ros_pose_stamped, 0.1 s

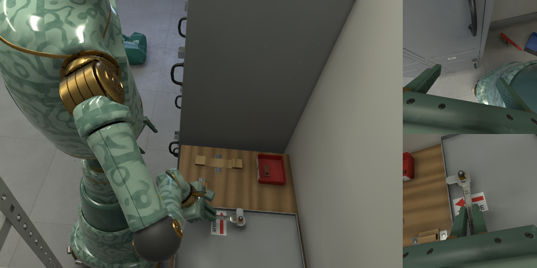R 309 -332 927, 61 -21 -77, -33 -94 0, 12. L 187 192 688, 54 -22 -81, -62 -76 -21, 110. Base. Camera 69 -761 1888, 23 60 -76, 96 -26 9
right_pose: {position: {x: 0.3093, y: -0.3321, z: 0.9270}, orientation: {x: 0.926, y: -0.158, z: 0.337, w: 0.057}}
right_gripper: {position: 0.0122}
left_pose: {position: {x: 0.1869, y: 0.1924, z: 0.6878}, orientation: {x: 0.887, y: -0.347, z: 0.305, w: 0.002}}
left_gripper: {position: 0.1100}
base: {forward: 0.0000, left: 0.0000, turn_left: 0.000}

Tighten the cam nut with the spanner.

right_pose: {position: {x: 0.3161, y: -0.3350, z: 0.9277}, orientation: {x: 0.927, y: -0.154, z: 0.337, w: 0.056}}
right_gripper: {position: 0.0000}
base: {forward: 0.0002, left: 0.0000, turn_left: 0.000}
